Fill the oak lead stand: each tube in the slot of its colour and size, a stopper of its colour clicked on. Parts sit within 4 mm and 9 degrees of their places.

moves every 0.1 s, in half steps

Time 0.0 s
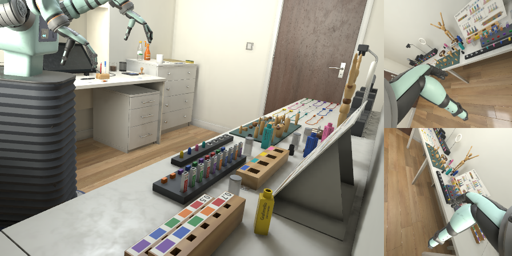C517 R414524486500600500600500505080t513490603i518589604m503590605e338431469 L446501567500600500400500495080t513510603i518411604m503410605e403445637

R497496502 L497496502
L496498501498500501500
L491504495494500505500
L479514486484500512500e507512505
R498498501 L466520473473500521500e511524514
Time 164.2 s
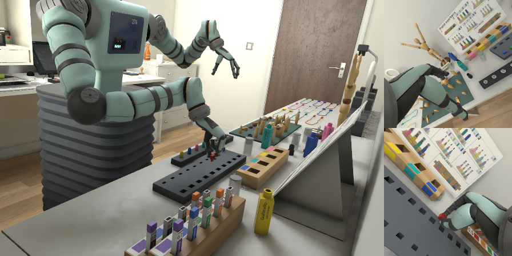C517 R526574441500600501583500444000t513530604i514547605m506537554e445539415 L541528558500600500409500541080t513510603i518411604m503410605e495521628

R507470395e475460443
R505470397e477458449
R505470397
R507472395
R507472395
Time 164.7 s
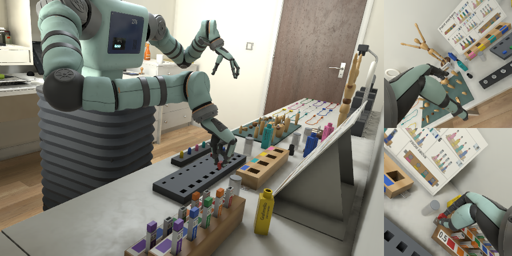C517 R528567413500600501583501444000t513530604i514547605m506537553e439528401 L541528558500600500409500541080t513510603i518411604m503410605e495521628

R507470395
R505470397
R505474399499498498500
R504482415
R502492438
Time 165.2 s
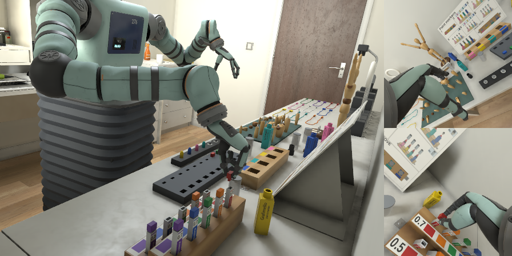C517 R530561387501600501583500444000t513530604i514547605m506537553e436519395 L541528558500600500409500541080t513510603i518411604m503410605e495521628

R500500467
R498504491
R498504501
hold
hold
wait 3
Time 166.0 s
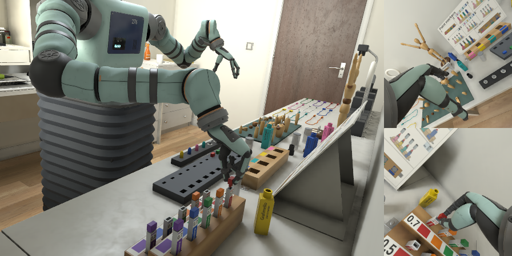C517 R530563384501600501583500444000t513530604i514547605m506537553e436519395 L541528558500600500409500541080t513510603i518411604m503410605e495521628

R498496504
Rt502511496m500501499
hold
hold
R499500498
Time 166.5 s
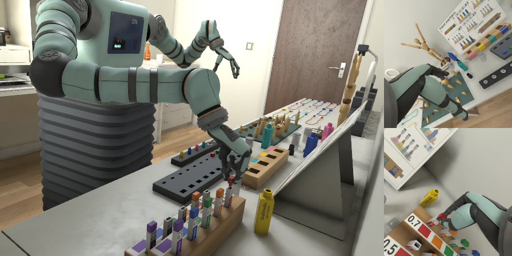C517 R530562385501600501583500444000t513530604i514547605m506538552e436519395 L541528558500600500409500541080t513510603i518411604m503410605e495521628

R499502498
R497504500
R497506500
R497506500502502499500
R497504500
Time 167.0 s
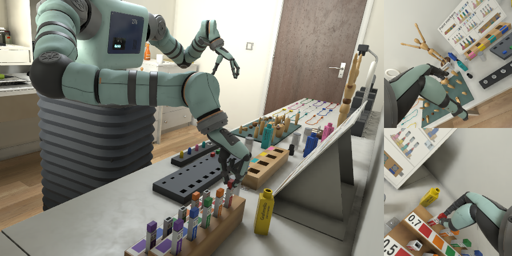C517 R530565384501600501583500444000t513530604i514547605m506538552e435520395 L541528558500600500409500541080t513510603i518411604m503410605e495521628

R498502501500500500500
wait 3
Rt501505498i501495498
Rt500501500i500499500
R497498500t500499500i500501500
Rt500498500i500501500
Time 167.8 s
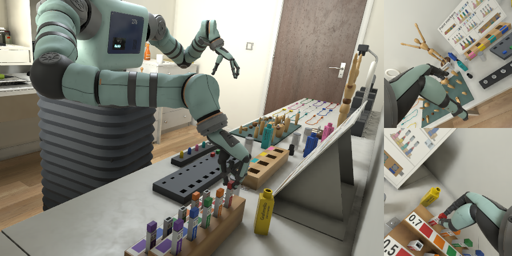C517 R530565384501600501583500444002t513529604i514549606m506538552e436520395 L541528558500600500409500541080t513510603i518411604m503410605e495521628

Rt500498500i500502500
Rt500497500i499503500
Rt500497500i499504500
Rt500498500i499504500m500499504
Rm500499503
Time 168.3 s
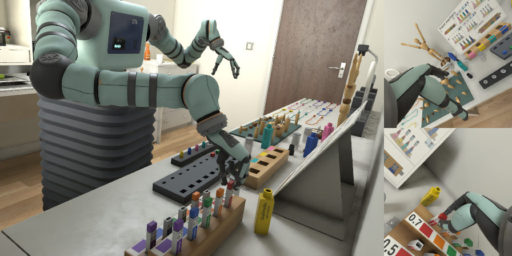C517 R530565384501600501583500444008t513525604i513553606m506538553e435520395 L541528558500600500409500541080t513510603i518411604m503410605e495521628

Rt500499500m500499506
Rm500500504
hold
R498490501m500500502
R498480501
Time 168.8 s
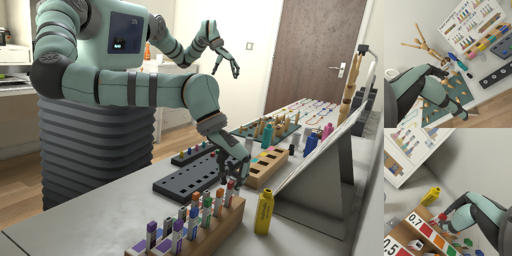C517 R530565384501600501583500444009t513524604i513555606m506537559e435520395 L541528558500600500409500541080t513510603i518411604m503410605e495521628

R497474515m499500502
R498472542
R497482571m500500502
R498500591
R498514601
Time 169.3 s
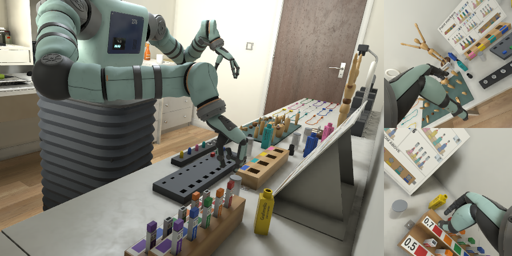C517 R530561398501600501583500444009t513524604i513555606m505536562e437521396 L541528558500600500409500541080t513510603i518411604m503410605e495521628

R498518604m500500501e524526524
R498520604
R498522604
R497522602
R497520602
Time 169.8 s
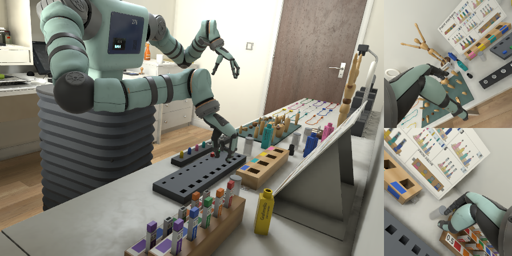C517 R530567427501600501583500444009t513524604i513555606m505536562e443530405 L541528558500600500409500541080t513510603i518411604m503410605e495521628

R497520602498500501500
R497522602
R497522602e533528558
R497520599e532524559
R497520599e529524566
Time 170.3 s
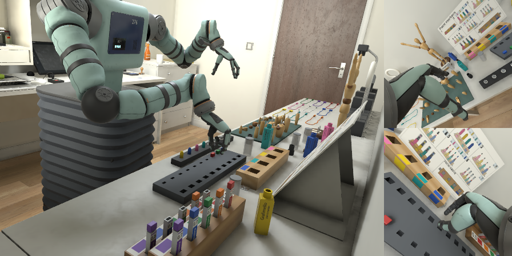C517 R530574455500600500583500444009t513524604i513555606m505536562e452539421 L541528558500600500409500541080t513510603i518411604m503410605e495521628

R497522599e526522571
R497522589e522518564
R495520568e517512550
R497518541
R500512516
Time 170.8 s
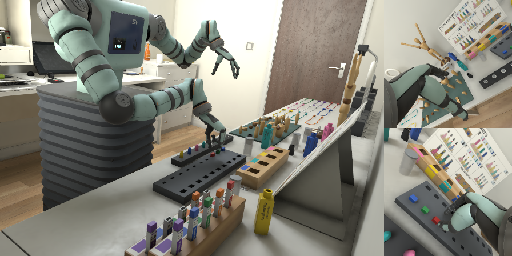C517 R530580476500600500583500444009t513524604i513555606m505536562e457543436 L541528559500600500409500541080t513510603i518411604m503410605e495520628

R497506502
hold
R499498498
R499498498
hold
hold
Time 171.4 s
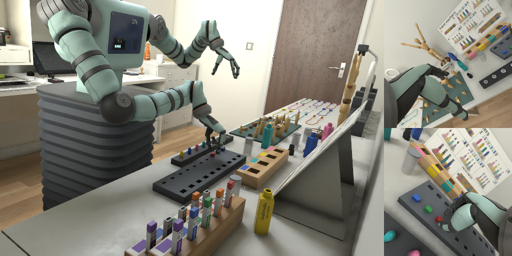C517 R530581476500600500583500444009t513524604i513555606m505536562e457544436 L541528558500600500409500541080t513510603i518411604m503410605e495521628

hold
R498496497
hold
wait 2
R496504498
R495512497t500502501i501496500
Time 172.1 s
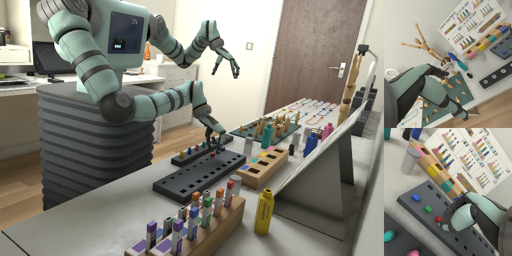C517 R530582476500600500583500444009t513524604i513555606m505536562e457544436 L541528558500600500409500541080t513510603i518411604m503410605e495521628

R496516498500502500500t500504501i501494500
R496516498t500505500i501493500
R497512500t500506500i500493500
R497506500t500506499i501493499
Rt500503499i500496498
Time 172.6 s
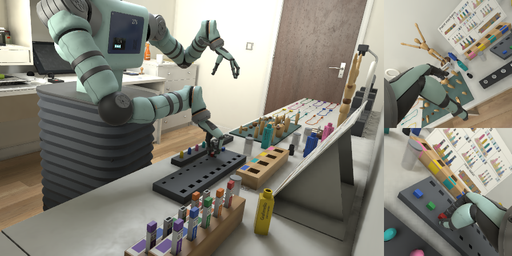C517 R530586475500600500582500443001t513529605i513548607m505536562e456544436 L541528558500600500409500541080t513510603i518411604m503410605e495521628

Rt501507498i502492497m500500499
Rt501511496i502488495m500500497
Rt501511496
Rt501511496i502487495m500500497
Rm500500497
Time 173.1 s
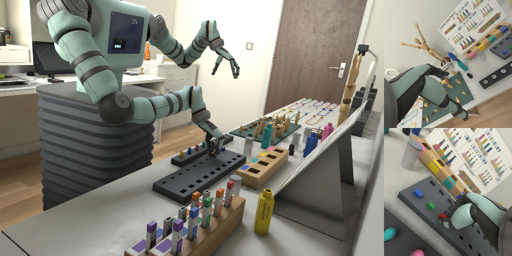C517 R530586475500600500582500443000t513530604i513547606m505537559e456544436 L541528558500600500409500541080t513510603i518411604m503410605e495521628

R497496500
R497486500m500500497
R498476494
R494470467e496492472
R489468435m500500498e485486448
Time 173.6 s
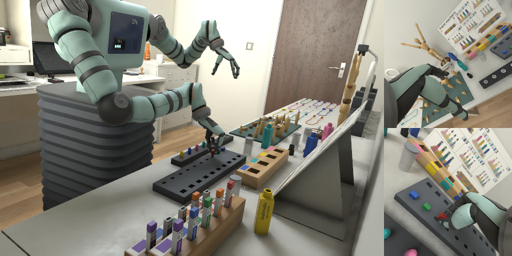C517 R529582473500600500582500443000t513530604i513547606m506537556e455544434 L541528559500600500409500541080t513510603i518411604m503410605e495521628

R486472412e474484434
R486476399e467480426
R485480394m500501498e464476426
R487480396e461470429
R487480396e458466434
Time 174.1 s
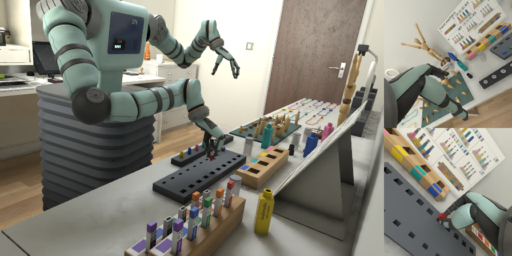C517 R526576446500600500582500443000t513530604i513547606m506538553e446538414 L541528558500600500409500541080t513510603i518411604m503410605e495521628

R485480394e456464438
R485480394500502497500e456462441
R485480394
R485480394
R487480396
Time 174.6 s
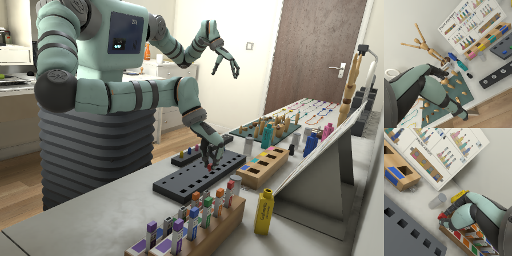C517 R522571417502600501582499443000t513530604i513547606m506538553e434527399 L541528558500600500409500541080t513510603i518411604m503410605e495521628

R485480397
R485482400
R488490417500500497500
R490496439
R494502467
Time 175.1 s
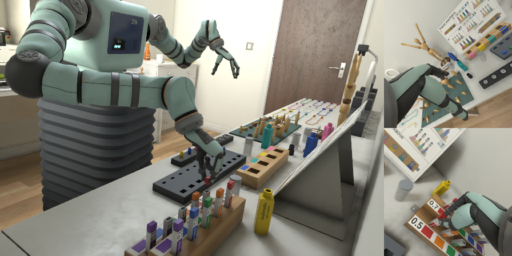C517 R519569393503600501582499443000t513530604i513547606m506538553e425519392 L541528558500600500409500541080t513510603i518411604m503410605e495521628

R498506491
R498506501
hold
hold
R498496501
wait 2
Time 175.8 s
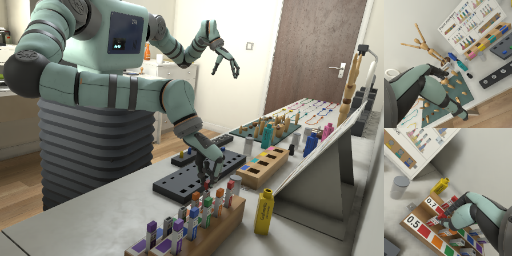C517 R519570392503600501582498443000t513530604i513547606m506538553e425520392 L541528558500600500409500541080t513510603i518411604m503410605e495521628

hold
R500496503
hold
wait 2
R497498500500504500500
R497500500500506500500
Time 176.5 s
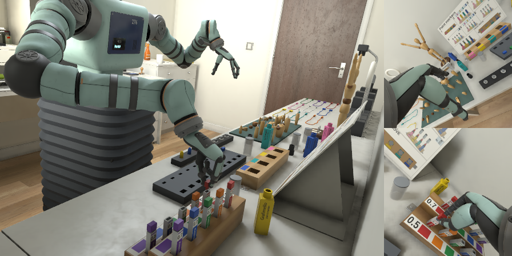C517 R519570392503600501581498442000t513530604i513547606m506538553e425520392 L541528558500600500409500541080t513510603i518411604m503410605e495521628

R497502500500504500500
hold
R497502500
R498504501
R498504501
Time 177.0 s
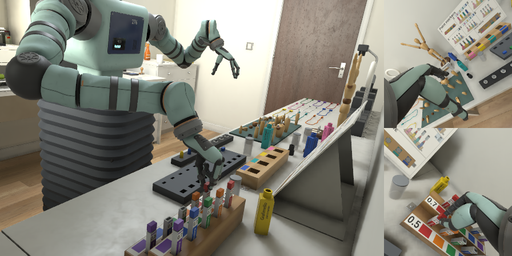C517 R519571392503600501580499440000t513530604i513547606m506538553e425521393 L541528558500600500409500541080t513510603i518411604m503410605e495521628

R497504500
R497502500
hold
hold
R498498501t501506499i501493498
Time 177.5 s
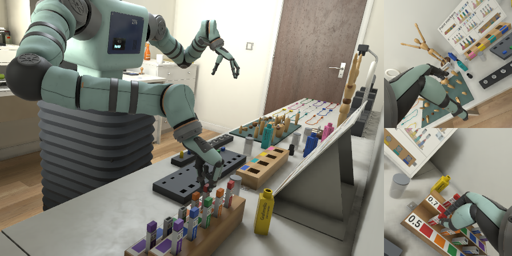C517 R519572392503600501580499440000t513530604i513547606m506538553e425521393 L541528558500600500409500541080t513510603i518411604m503410605e495521628

Rt500501500i500499500
Rt500499500i500501500
Rt500499500i500502500
Rt500498499i500502499
Rt500497500i499503500
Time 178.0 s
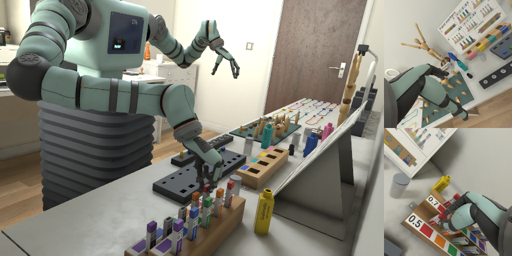C517 R519573392503600501580499440004t512527604i513550605m506538553e425521393 L541528558500600500409500541080t513510603i518411604m503410605e495521628

Rt500495500i499506500m500499504
Rt500497500m500499503
Ri500503500m500499506
Rm500500504
hold
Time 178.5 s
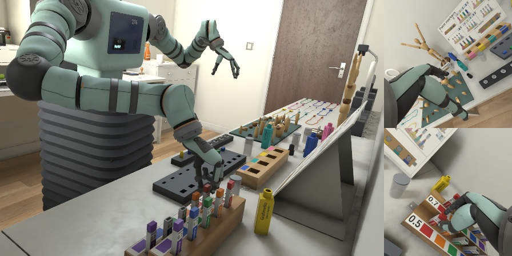C517 R519573392503600501580499440009t512524604i513555606m506537559e425521393 L541528558500600500409500541080t513510603i518411604m503410605e495521628

Rm500501503
R497490500m500500502
R497480500
R501472514m500500501
R506468543m500500501e518492501
R510478571
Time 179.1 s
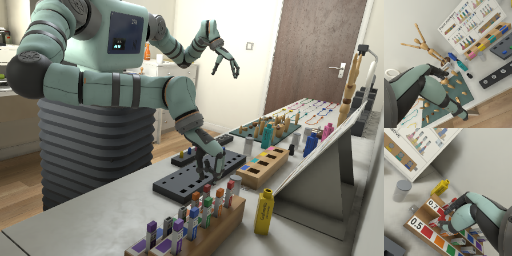C517 R519568396503600501580498440009t512524604i513555606m506537561e426520393 L541528558500600500409500541080t513510603i518411604m503410605e495521628

R515494590
R515506600500498503500
R515510603
R515512603
R517512602500498500500
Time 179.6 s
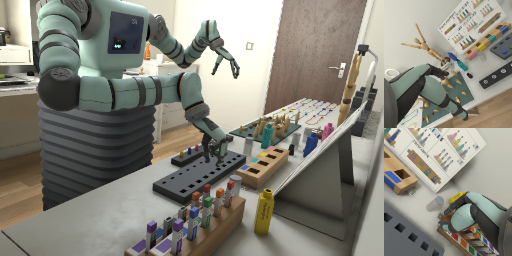C517 R524569423501600500581499441009t512524604i513555606m506537562e438528401 L541528558500600500409500541080t513510603i518411604m503410605e495521628

R515512603e550530550
R515514603
R515514603501498502500
R515512600
R515512600500498500500e546520568
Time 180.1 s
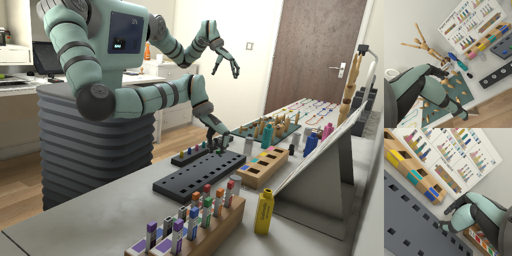C517 R529574451500600500581500442009t512524604i513555606m506537562e451537418 L541528558500600500409500541080t513510603i518411604m503410605e495521628

R515512603e546516571
R515512600500498500500e541514575
R514514598e538508577
R511516588e532504569
R509514569e525500554
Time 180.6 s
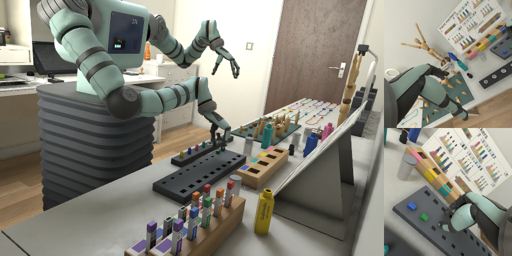C517 R534578478500600500582500443009t512524604i513555606m506537562e462540438 L541528558500600500409500541080t513510603i518411604m503410605e495520628

R505512542
R500512516
R498506501
R498500497
R499498498500498500500
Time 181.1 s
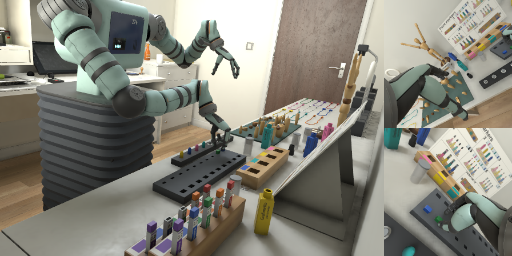C517 R535581483500600500582500443009t512524604i513555606m506537562e464540442 L541528558500600500409500541080t513510603i518411604m503410605e495520628

R497498500
hold
R496500498
R496506498
R496512498t500504500i500493499
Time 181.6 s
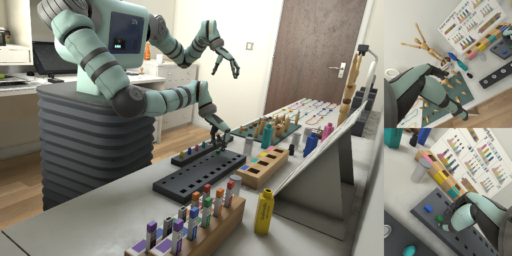C517 R535582483500600500583500444009t512524604i513555606m506537562e463540442 L541528558500600500409500541080t513510603i518411604m503410605e495520628

R496516498
R499514498t500504500
R499508498t500504500i500496500
R497502500t500504500i500496500
R497500500501502502500t500501500i500499500
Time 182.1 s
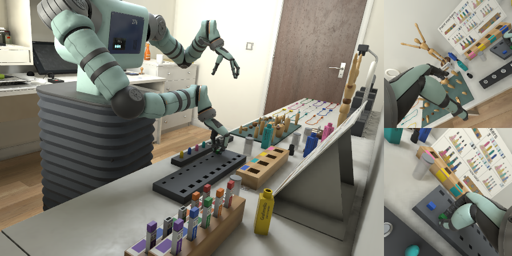C517 R535586483500600500583500444001t512528605i513548606m506537562e463541442 L541528558500600500409500541080t513510603i518411604m503410605e495520628

Rt501504498i501496498
R497498500500500500500t501508497i501492496m500500497
Rt501510497i502490496
hold
Rm500500497
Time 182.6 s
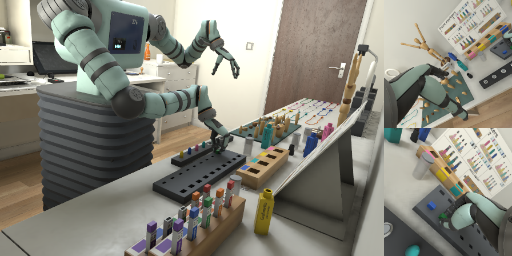C517 R535586483499600500582500443000t513530604i514547605m506537559e463541442 L541528558500600500409500541080t513510603i518411604m503410605e495520628

hold
Rm500500497
R498498497
Rm500500498
hold
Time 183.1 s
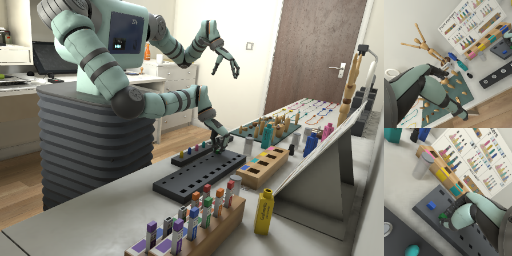C517 R535586483500600500582500443000t513530604i514547605m506537555e463541442 L541528558500600500409500541080t513510603i518411604m503410605e495520628

Rm500500498
hold
R497496500
R497486500m500501499
R496474495
R491468469
